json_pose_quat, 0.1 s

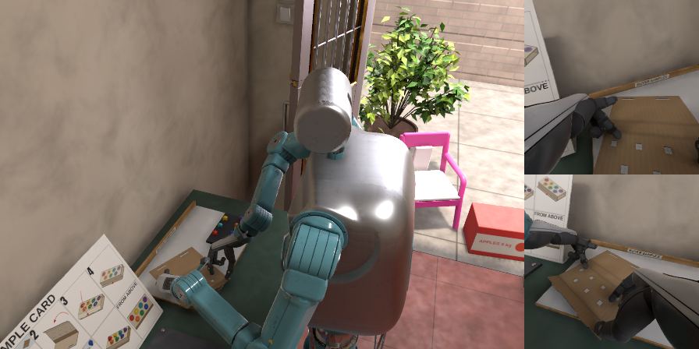R 379 -30 31, -4 52 -85, 97 -20 -17, 26, tips 15 17 124, 15 74 124, 6 44 74. L 482 60 24, 1 -50 -87, -100 -2 0, 0, tips 52 -86 91, 19 -46 124, 6 -44 74. Base. Camera -14 894 1117, 22 -79 -58, -96 -28 1
{"right": {"position": [0.379, -0.030, 0.031], "rotation": [0.227, -0.759, -0.591, -0.151], "gripper": 0.026, "thumb": [0.015, 0.017, 0.124], "index": [0.015, 0.074, 0.124], "middle": [0.006, 0.044, 0.074]}, "left": {"position": [0.482, 0.060, 0.024], "rotation": [0.182, 0.690, -0.676, 0.185], "gripper": 0.000, "thumb": [0.052, -0.086, 0.091], "index": [0.019, -0.046, 0.124], "middle": [0.006, -0.044, 0.074]}, "base": [0.000, 0.000, 0.000]}

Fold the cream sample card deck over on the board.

{"right": {"position": [0.373, -0.017, 0.025], "rotation": [0.233, -0.757, -0.592, -0.146], "gripper": 0.032, "index": [0.015, 0.083, 0.125]}, "left": {"position": [0.491, 0.055, 0.022], "rotation": [0.182, 0.690, -0.676, 0.184], "thumb": [0.022, -0.045, 0.081], "index": [0.020, -0.036, 0.120], "middle": [0.006, -0.044, 0.075]}}
